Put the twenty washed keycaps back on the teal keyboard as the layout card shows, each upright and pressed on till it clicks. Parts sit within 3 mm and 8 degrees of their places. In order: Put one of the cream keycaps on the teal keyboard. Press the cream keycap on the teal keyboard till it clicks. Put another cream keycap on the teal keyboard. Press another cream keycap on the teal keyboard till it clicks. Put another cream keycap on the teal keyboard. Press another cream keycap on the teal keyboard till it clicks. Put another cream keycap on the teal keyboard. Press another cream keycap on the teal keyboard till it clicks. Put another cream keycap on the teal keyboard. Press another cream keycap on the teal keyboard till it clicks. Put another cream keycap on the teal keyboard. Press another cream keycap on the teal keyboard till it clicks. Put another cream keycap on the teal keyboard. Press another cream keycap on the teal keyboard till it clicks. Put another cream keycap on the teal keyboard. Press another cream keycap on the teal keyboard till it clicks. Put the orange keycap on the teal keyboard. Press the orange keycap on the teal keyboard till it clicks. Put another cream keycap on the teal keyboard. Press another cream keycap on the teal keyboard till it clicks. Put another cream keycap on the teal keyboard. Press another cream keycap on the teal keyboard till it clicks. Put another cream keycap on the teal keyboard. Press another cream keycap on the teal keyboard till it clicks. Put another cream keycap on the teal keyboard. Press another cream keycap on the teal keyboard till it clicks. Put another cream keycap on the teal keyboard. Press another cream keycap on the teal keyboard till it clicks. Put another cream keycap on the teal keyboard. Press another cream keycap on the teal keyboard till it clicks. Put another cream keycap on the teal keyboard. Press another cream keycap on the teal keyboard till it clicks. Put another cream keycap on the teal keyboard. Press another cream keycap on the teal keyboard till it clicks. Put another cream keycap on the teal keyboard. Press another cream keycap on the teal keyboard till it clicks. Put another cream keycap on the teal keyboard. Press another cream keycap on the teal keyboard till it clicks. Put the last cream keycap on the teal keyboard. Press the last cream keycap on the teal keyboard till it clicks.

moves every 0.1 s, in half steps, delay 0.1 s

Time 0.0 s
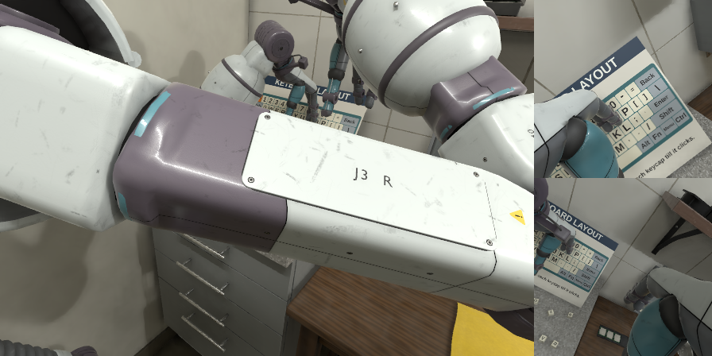C528 R545537408501600500569500572119t521486652i530630654m506630655e565542297 L529570479501600500432501427119t521514652i530370654m506370654e431596450

hold
R500492500e500488497 L500492500
R499476499501500499500e498464490 L500474500501500499500e506482487
R499456499e496442483 L500452500e507462480
R497444497501500499500e494430483 L499440499501500499500e506448478
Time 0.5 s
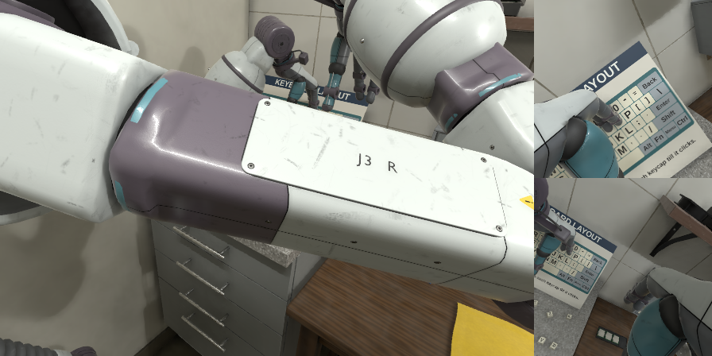C528 R545532408501600501569499572119t521486652i530630654m506630655e565535296 L529564480501600501432502427119t521514652i530370654m506370654e432592448

R497436497e491426483 L499434499e506440481
R499446499e491434483 L499444499e502444480
R500454500e486440482 L501452501503500500500e495446482
R500456500501500499500e485442481 L501458501e492448479
